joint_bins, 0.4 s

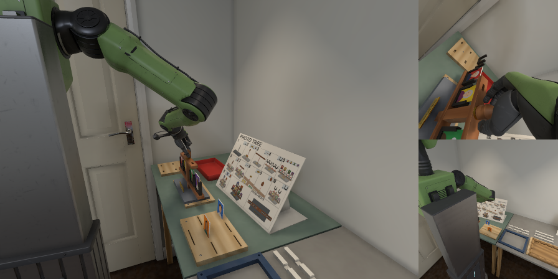R joints -32 52 114 -56 38, 340 -445 204, -5 -41 -91, 99 -13 1, 36, tips 15 22 125, 24 72 126, 6 72 125, -10 40 66. Torso joints 913. Base. Camera -659 -306 558, 93 -23 -28, -25 -97 -3

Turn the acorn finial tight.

92 172 114 217 111 95 128 128 128 128 128 128 128 128 128 128 128 128 128 128 128 128
